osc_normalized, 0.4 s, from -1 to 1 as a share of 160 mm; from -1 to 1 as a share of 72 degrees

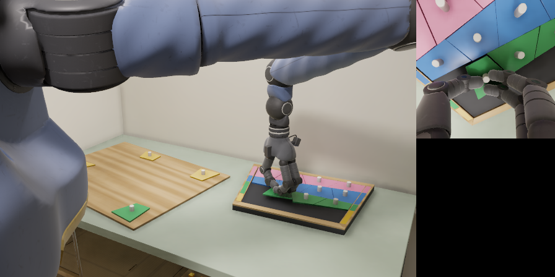R 624 -587 35, -2 -4 -100, -80 -60 4, 3, tips 0 -15 159, 15 14 161, -15 7 159. Base. Camera -516 -470 600, 94 8 -33, 8 -100 0

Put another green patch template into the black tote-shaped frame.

[0.005, 0.005, -0.025, -0.005, -0.007, -0.014, 1.00, 0.000, 0.000, 0.000, 0.000, 0.000, 0.000, 0.000, 0.000, 0.000, 0.000, 0.000, 0.000]
